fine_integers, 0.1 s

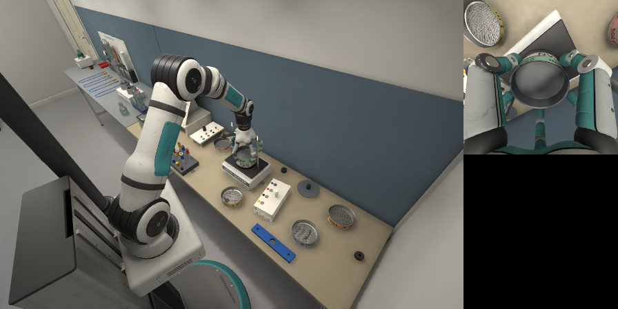R 554 264 957, 0 0 -100, 98 21 0, 107, tips 0 -64 147, 58 -19 147, 35 49 147, -36 48 147, -60 -21 147. Base. Camera 139 -397 1696, 33 64 -69, 85 -53 -9
55447,26415,95706,19694,24474,-42,10701,0,-6369,14672,5850,-1922,14671,3498,4895,14677,-3648,4846,14669,-5961,-2052,14664,0,0,0

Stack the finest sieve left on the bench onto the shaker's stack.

54863,26317,97384,19694,24474,-43,12775,0,-7369,14672,6950,-2222,14671,4298,5895,14677,-4348,5946,14669,-6961,-2252,14664,0,-1,1
